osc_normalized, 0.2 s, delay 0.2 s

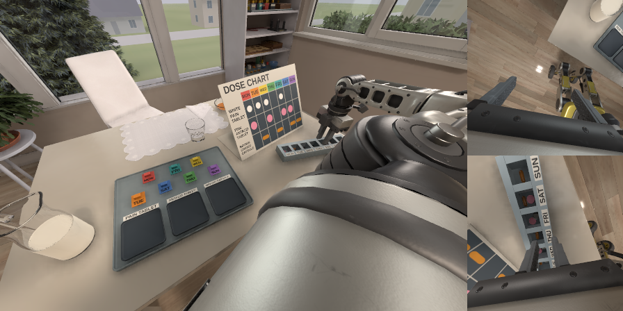R 151 -660 831, 0 -1 -100, -84 54 0, 26. L 221 337 1108, 0 0 -100, 0 -100 0, 110. Base. Head -48 46. Camera 94 -60 1233, 47 -52 -72, -74 -67 0

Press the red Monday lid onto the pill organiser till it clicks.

[0.126, 0.264, -0.001, 0.002, 0.001, 0.020, 0.53, 0.000, 0.000, 0.000, 0.000, 0.000, 0.000, -1.00, 0.000, 0.000, 0.000, 0.000, 0.000]
